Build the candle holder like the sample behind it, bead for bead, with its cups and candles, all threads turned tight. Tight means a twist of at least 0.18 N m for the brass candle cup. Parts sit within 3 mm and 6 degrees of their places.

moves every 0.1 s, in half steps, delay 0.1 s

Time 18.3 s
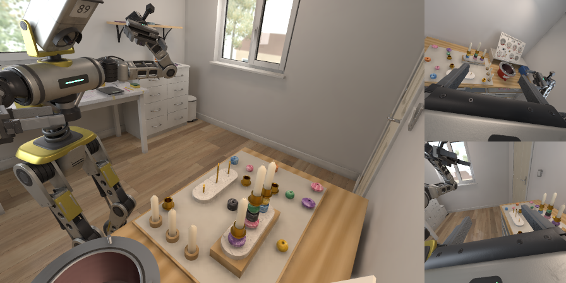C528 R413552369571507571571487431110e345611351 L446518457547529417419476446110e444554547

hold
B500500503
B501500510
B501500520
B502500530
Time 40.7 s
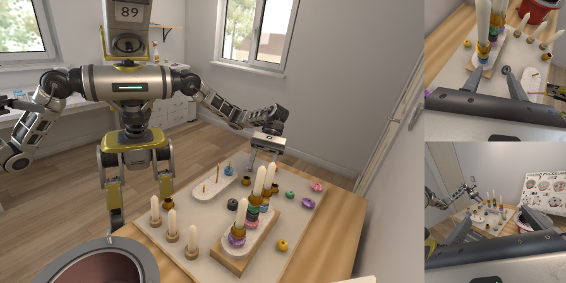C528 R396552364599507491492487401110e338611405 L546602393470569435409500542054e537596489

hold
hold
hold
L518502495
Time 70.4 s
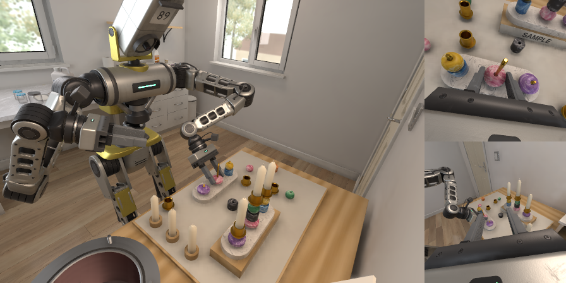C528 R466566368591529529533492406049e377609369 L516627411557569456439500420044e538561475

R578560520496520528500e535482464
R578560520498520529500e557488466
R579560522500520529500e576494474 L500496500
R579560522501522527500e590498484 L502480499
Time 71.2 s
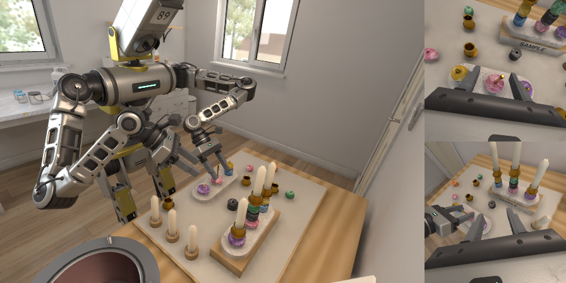C528 R499592377576565504506499400049e404606361 L520618411557570457440499420064e539556478

R578564524502506509500 L597464488501498502482
R578566524501502502500 L607480489502496501500e508474554
R576568524 L610490487e505480543
R569568521 L608500487499498502500e502490530
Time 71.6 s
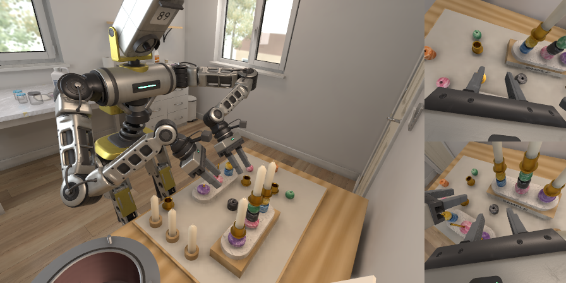C528 R515606382572570501501500400049e418608366 L541611408557571459442500419046e542548490

R556566516 L607506489501498502500
R537558510 L607514489502498501500
R522546504 L605522488502496501500
R510524501 L597526488
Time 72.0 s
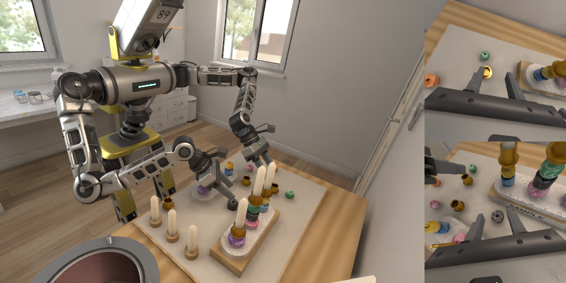C528 R526619385572570501501500400049e422610373 L564613405557572460443500418046e542548494

L584530488499498502500e499512483
L558532491
L535528493
R500498500 L516518496
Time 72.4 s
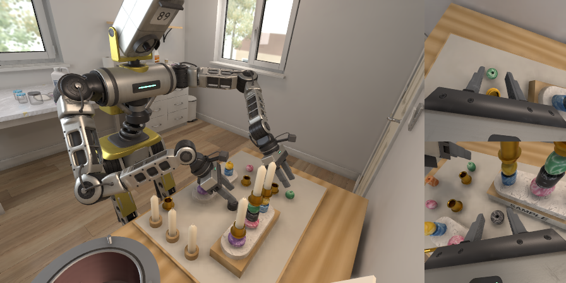C528 R527621385572569501501500400049e422611373 L580619403557573461444499417046e542551491

hold
hold
hold
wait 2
R504516499
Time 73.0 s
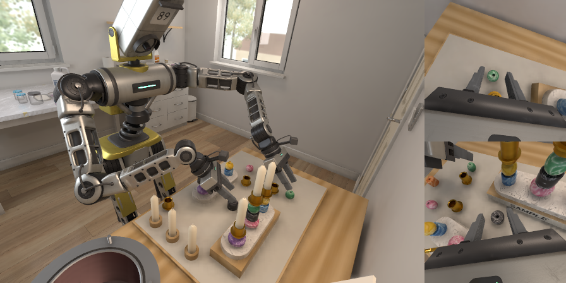C528 R527620385572569501501500400049e422611373 L582621403557573461444499417046e542552490

R506532500
R508544500
R508544500
R508536500
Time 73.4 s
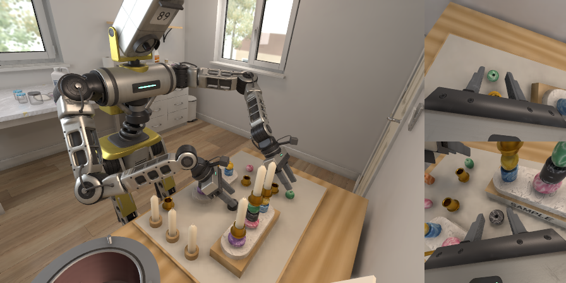C528 R528626385572569501501500400049e421612375 L582621403557573461444499417046e542552490

R504524499
R502514501
hold
hold
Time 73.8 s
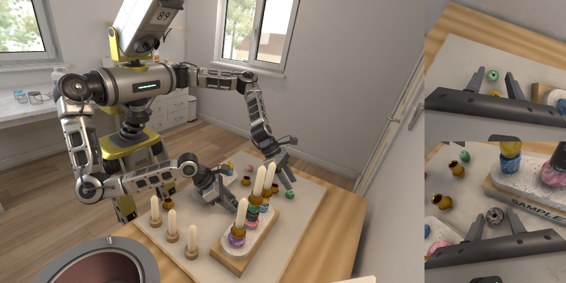C528 R529632385572569501501500400049e421613376 L582621403557573461444499417046e542552490

R500500500500500500460
R500500500500500500460
R501500498500500500460
R500500500500500500490
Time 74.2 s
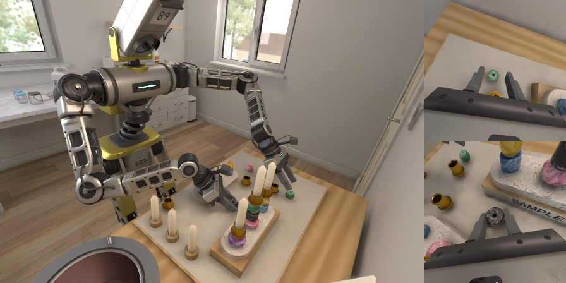C528 R529632385572569501501500400034e421614376 L582621403557573461444499417046e542552490

R500496500500500500490
R499480502500500500490
R499460504
R495438517500498500500
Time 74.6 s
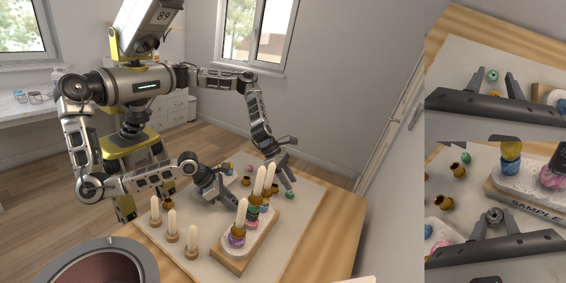C528 R529629386572569501501500400034e421613376 L582621403557573461444499417046e542552490

R489422532500494500500
R481418553500492500500
R475422566500492500500
R474434572500492500500
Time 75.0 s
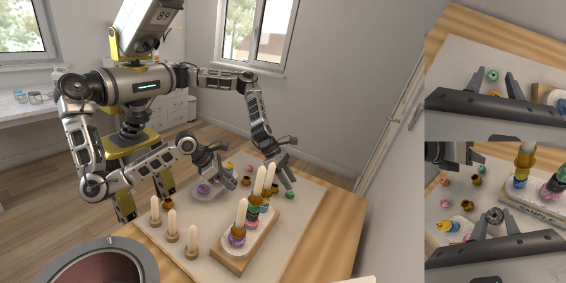C528 R526613394572569504505500400034e425611374 L582621403557573461444499417046e542552490

R475446568499492502500e528496520
R480464555499494502500
R485476537500496500500
R493488519
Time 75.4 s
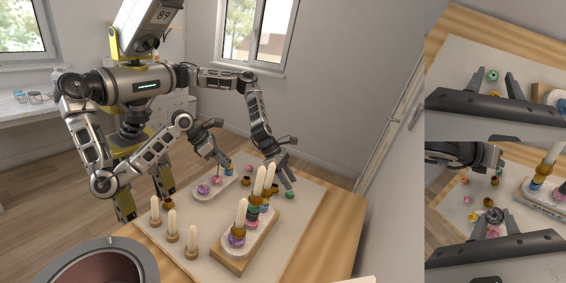C528 R521603407571570507510499400034e431609378 L582621403557573461444499417046e542552490

hold
hold
R500500500
R498500501
R487500509
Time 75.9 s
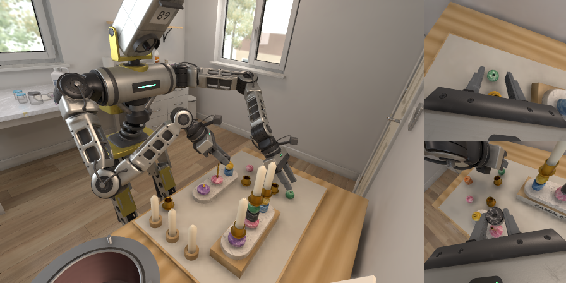C528 R521602409572569507510500401034e432609378 L582621403557573461444499417046e542552490

R479504517e490502491
R478510519e488500484
R484514514502500501500e487500486
R490514506
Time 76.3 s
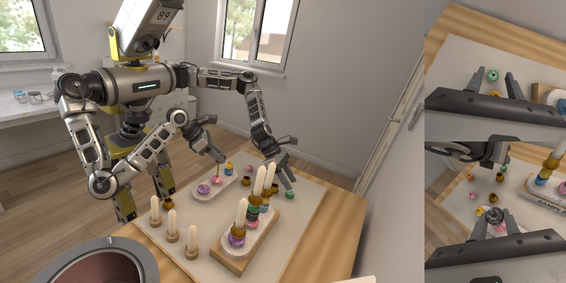C528 R517603412572569507510500401034e430610377 L581621403557573461444499417046e542552490

R498514501
R500514500
R500514500
R500510500
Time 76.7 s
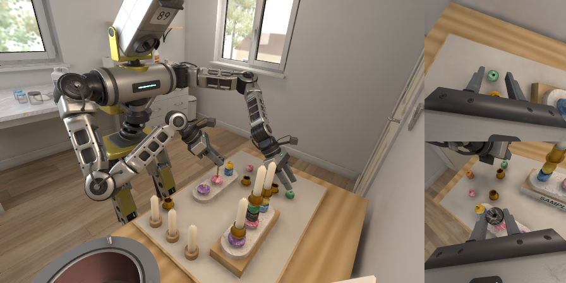C528 R516606412571569508510501401034e428610376 L582621403557573461444499417046e542552490

hold
hold
hold
R500518500 L502516499
R500536500 L505532497
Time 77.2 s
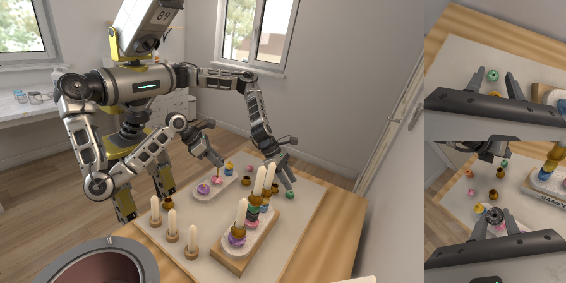C528 R516607412571570508510501401034e427611376 L582621403557573461444499417046e542552490

R498550499 L505542495
R498552499 L507542496
R500544500 L505534497
R500528500 L502522499
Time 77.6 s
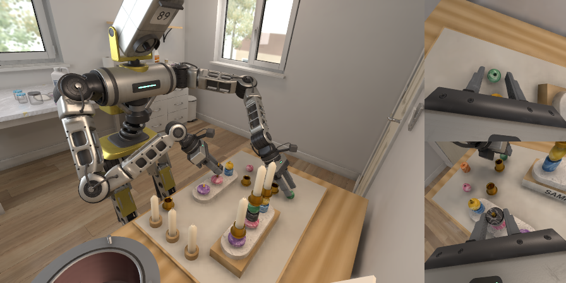C528 R516617412571570508510500401034e422614377 L583629402557573461444499417046e541557487

R500516500 L502512499
hold
hold
R500500500500500500520 L500500500500498500460
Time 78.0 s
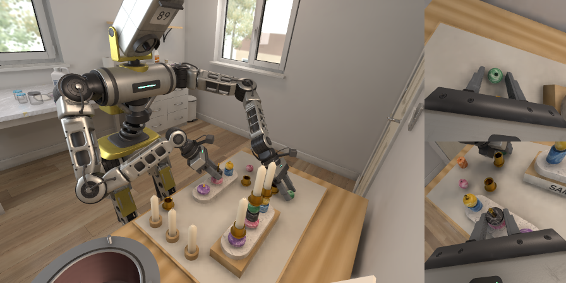C528 R516621412571570508510501401034e420615377 L583632402557573461444499417046e541559486

L500500500500498500460
L500500500500500500468
hold
hold
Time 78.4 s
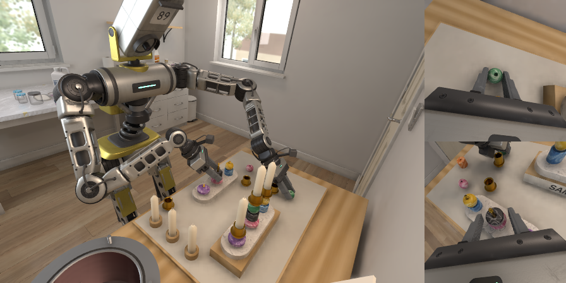C528 R516621412571569508510501401054e420615377 L583632402557573461444499417031e541559486

hold
R496498499
R482492497499496502500
R464488494498492506500 L500498500
R451486490498486516500 L498482501
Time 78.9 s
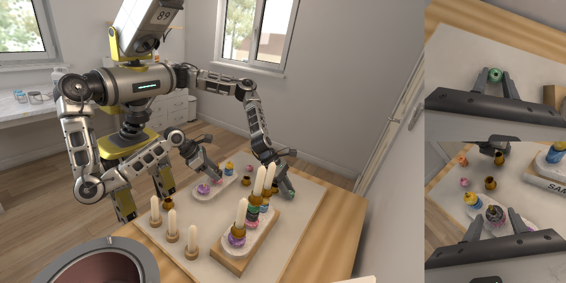C528 R513620412571570509512500401054e419614376 L583632402557573461444499417031e541559486

R444486486495478524500 L491462502500502500500e504472509
R443486482492474527500 L472442503500508500500
R444486476492474527488 L449434504502514501500
R446488470492474527500 L429434507502518501500
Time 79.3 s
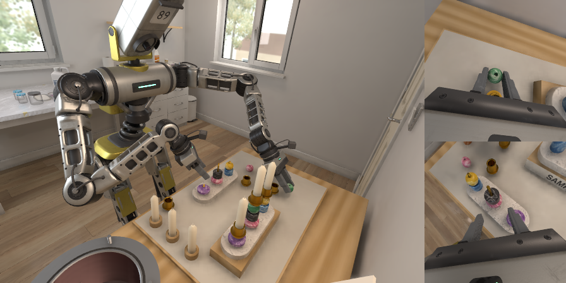C528 R501617409556581516528500404054e417609369 L579623402555573459441499419031e542554489

R448488465491474526500 L415438507500520500500
R450490463489472526500 L406446509500522500500e499468533
R453492460487472523500e501460461 L402452510500522500500e498466529
R457496455487474523500e496446449 L400458509500522500500e498472522
